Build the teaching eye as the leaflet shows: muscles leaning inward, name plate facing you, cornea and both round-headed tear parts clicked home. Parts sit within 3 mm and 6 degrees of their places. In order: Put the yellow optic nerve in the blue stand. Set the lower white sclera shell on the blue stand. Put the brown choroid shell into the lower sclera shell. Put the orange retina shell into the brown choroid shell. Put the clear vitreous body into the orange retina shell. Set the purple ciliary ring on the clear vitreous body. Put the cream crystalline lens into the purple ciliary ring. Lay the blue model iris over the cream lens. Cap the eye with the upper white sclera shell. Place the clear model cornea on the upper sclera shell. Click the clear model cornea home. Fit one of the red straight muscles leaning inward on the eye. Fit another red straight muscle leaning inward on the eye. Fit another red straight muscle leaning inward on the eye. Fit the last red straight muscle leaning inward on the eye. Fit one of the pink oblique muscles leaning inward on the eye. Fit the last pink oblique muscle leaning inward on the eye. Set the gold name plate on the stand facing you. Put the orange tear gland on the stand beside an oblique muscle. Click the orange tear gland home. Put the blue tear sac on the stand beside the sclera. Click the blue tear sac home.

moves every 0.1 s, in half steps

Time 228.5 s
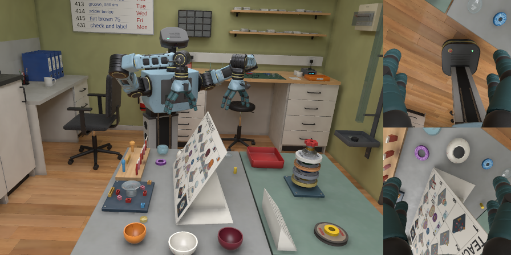C520 R490593569500600500586500550112t519434631i519566631m481566631r481434631e418551591 L558599614500600500414500450112t519566631i519434631m481434631r481566631e581556686

R499498503 L499498503
R498494501 L499494503
R498480501e503484498 L499480503e499482498
R498462501e502464499 L498462501e499464498
R499444503e504446500 L498442501e498446497
R498430504e506438501 L497430502e498440497
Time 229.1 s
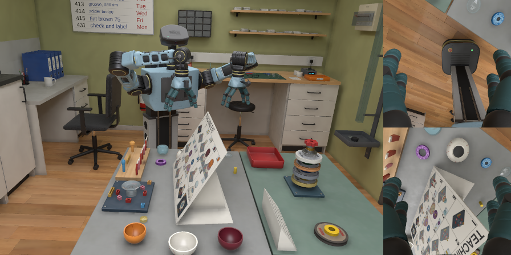C520 R490589569500600500586500550112t519434631i519566631m481566631r481434631e418547591 L558596614500600500414500450112t519566631i519434631m481434631r481566631e581552686

R498430504e506440501 L498430504e498440497
R499436503e504442500 L499436503e498442497
R499442503e503444498 L499442503e499444498
R499450503e501446497 L500450500e501444497
R498464501e501454497 L498464501e502454499
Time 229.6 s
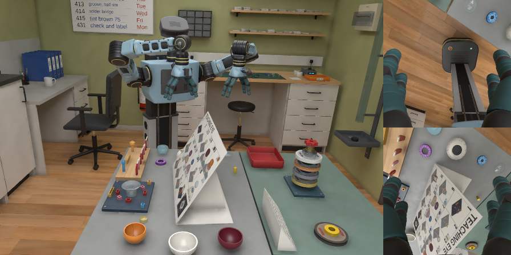C520 R490576569500600500586500550112t519434631i519566631m481566631r481434631e418536592 L558582614500600500414500450112t519566631i519434631m481434631r481566631e581540686

Le501472497
hold
L499496503
R499496503
hold
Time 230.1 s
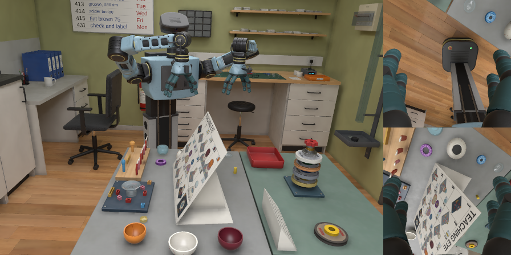C520 R490574569500600500586500550112t519434631i519566631m481566631r481434631e418532591 L558580614500600500414500450112t519566631i519434631m481434631r481566631e581537686

hold
hold
B504499500
B514496500
B527492500
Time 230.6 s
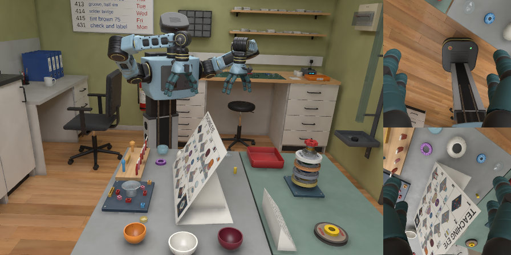C520 R491573567500600499586500550112t519434631i519566631m481566631r481434631e419532589 L558579612500600500414500450112t519566631i519434631m481434631r481566631e581537684

B537489500
B539488500
B534490500
B523493500
hold
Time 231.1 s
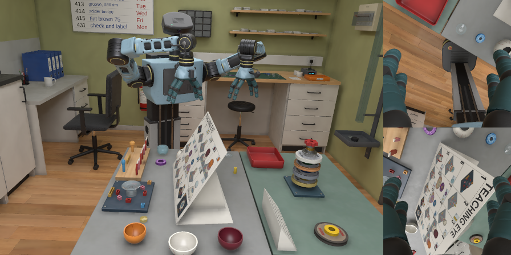C520 R495574547500600501586500550112t519434631i519566631m481566631r481434631e422532572 L563580592500600501414500450112t519566631i519434631m481434631r481566631e586537667

hold
hold
hold
hold
hold
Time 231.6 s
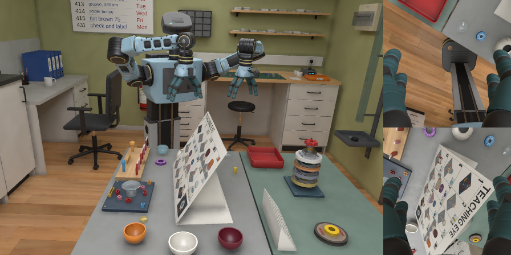C520 R495574550500600500586500550112t519434631i519566631m481566631r481434631e423532572 L562580594500600500414500450112t519566631i519434631m481434631r481566631e586537667

hold
hold
hold
hold
hold
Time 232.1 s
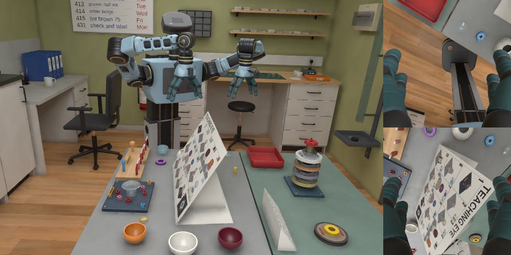C520 R495573550500600500586500550112t519434631i519566631m481566631r481434631e423532572 L562580595500600500414500450112t519566631i519434631m481434631r481566631e586537667

hold
hold
hold
R481504507500504500500 L495506496498496501500t500492500i500508500m500508500r500492500
R464512511500508500500t500506500i500494500m500494500r500506500 L494514487498490501500t500488500i500512500m500512500r500488500
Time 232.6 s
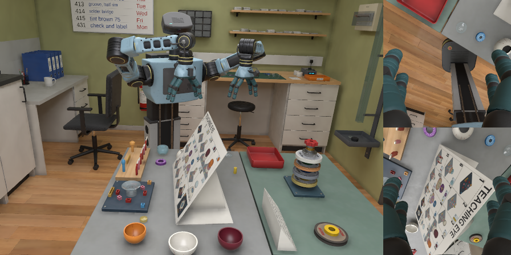C520 R494574550500600500587500550112t519434631i519566631m481566631r481434631e422532572 L562580594500600500414500449107t519561631i519438631m481438631r481562631e586537666

R437526516500518500500t500512500i500488500m500488500r500512500 L492526476498482501500t500489500i500512500m500512500r500488500
R413536519500528500500t500511500 L491532466497476502500t500489500i500511500m500511500r500489500
R388548525500544500500t500503500i500495501m500495501r500505501 L487540461495468503500t500489500i500511500m500511500r500489500
R370558529500558500500t500518501i500472501m500472501r500528501e373542523 L485546453493460504500t500489500i500511500m500511500r500489500
R357564532501570502500t500506501i500490501m500490501r500510501 L484556444493446507500t500489500i500511500m500511500r500489500
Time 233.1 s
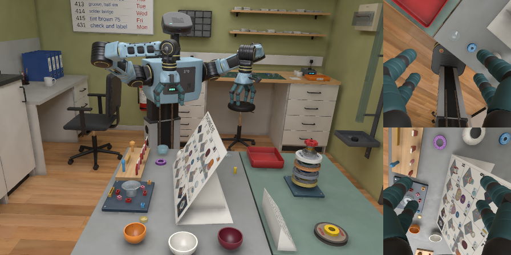C520 R476582553500600499596500527074t519453632i519544633m481544633r481456633e405537573 L560587587498600498425497434072t519543631i519455631m481455631r481545631e585538662

R354568534503574501500t500522499i500467497m500467497r500533497 L484564437491432508500t500489500i500511500m500511500r500489500
R354570534503576501500t500493499i500511498m500511498r500489498 L485566434492424510500t500489500i500511500m500511500r500489500
R359570534501572502500 L485566434490422511500t500488500i500511500m500511500r500489500
R374568531501562502500t500487499 L485562438491424512500t500488500i500512500m500512500r500488500
R393564529501548502500 L485560441491424512500t500489500i500512500m500512500r500488500
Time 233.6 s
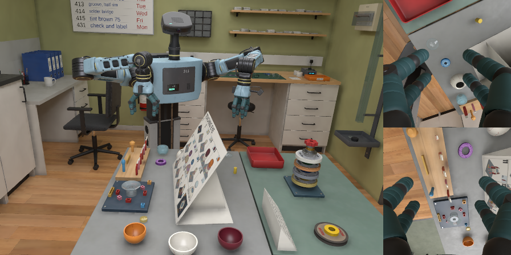C520 R449595559501600499598499481084t519449632i519550632m481550632r481450632e379554583 L557600574494599491466489407038t519525632i519471632m481471632r481529632e582542654

R422554522501534502500 L487558445492426514500t500494500i500506500m500506500r500494500e481516465
R447544517501522502500 L488556446493424516500i500506499m500506499r500494499e481518465
R471530511 L488556446493426516500t500496498i500506498m500506498r500494498
R487516506501506502500 L488556446494426518500t500491497i500514496m500514496r500486496
L487556445495426519500t500497499i500504499m500504499r500496499
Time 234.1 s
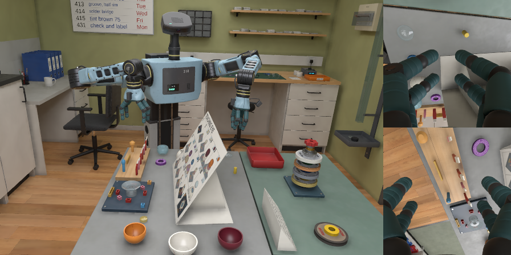C520 R440602561501600500595499469087t519448631i519551631m481551631r481449631e372567590 L555611562490598484515485402016t519516629i519484629m481484629r481516629e578546646

L487556445495426519500t500503501i500498501m500498501r500502501
L486558443497426521500
L487560442497426521500
L485566438496426524500
L486570436496426524500
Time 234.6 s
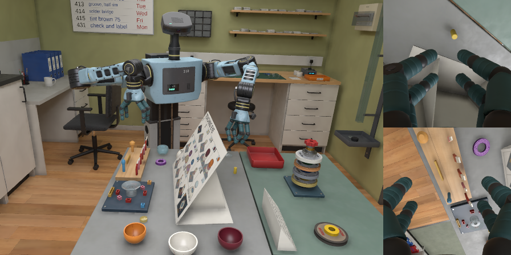C520 R440603561500600500595500469087t519448631i519552631m481552631r481449631e372567590 L552623551486596477561490421024t519520631i519480631m481480631r481520631e573553639

L485568441498434523500
L487562449498444520500
R500498504 L489552460500458514500
L493544469497468511500
L495536477498476508500
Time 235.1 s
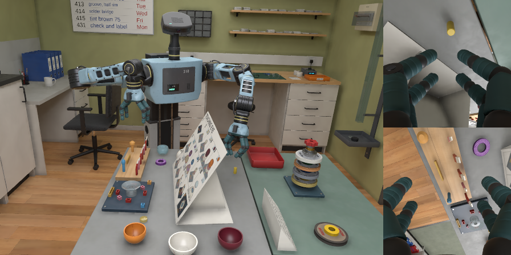C520 R440603561500600500595500469087t519448631i519552631m481552631r481449631e372567590 L550634541484594471584498446024t519520631i519480631m481480631r481520631e566563632

L498530485499482506500
L497520492
L499512498499494503500
hold
hold
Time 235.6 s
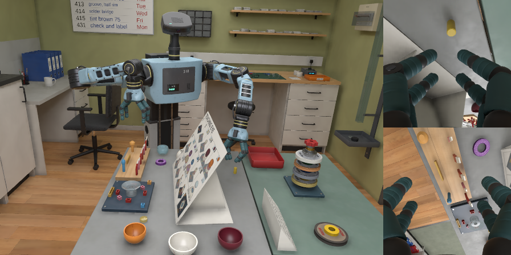C520 R440603561500600500595500469087t519448631i519552631m481552631r481449631e372567590 L549637539483594470587500451024t519520631i519480631m481480631r481520631e564566630

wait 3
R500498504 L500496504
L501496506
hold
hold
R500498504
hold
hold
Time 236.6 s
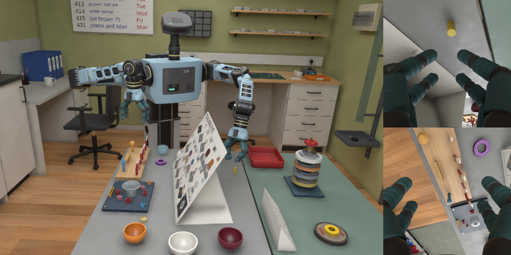C520 R440602561500600500595500469087t519448631i519552631m481552631r481449631e372567590 L549637539483594470587500451024t519520631i519480631m481480631r481520631e565566630

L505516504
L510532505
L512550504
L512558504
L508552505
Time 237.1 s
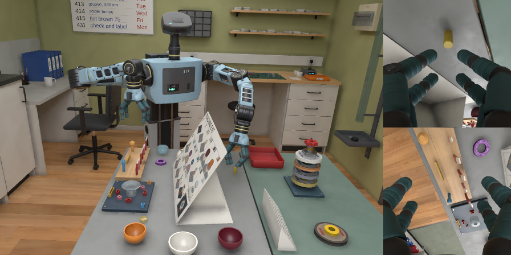C520 R440602561500600500595500469087t519448631i519552631m481552631r481449631e372567590 L551644540483594470587500451024t519520631i519480631m481480631r481520631e564570630

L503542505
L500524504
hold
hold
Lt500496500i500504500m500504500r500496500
